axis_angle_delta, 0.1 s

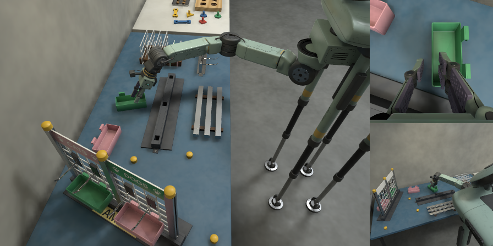R 975 71 80, 47 16 -87, 32 -95 0, 28. Base. Camera 633 956 931, 8 -66 -75, -99 -12 0

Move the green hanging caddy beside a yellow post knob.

position: 0.2 -0.1 -0.4; rotation: -0.94 0.32 0.08 0.1
base: 0.0 0.0 0.0
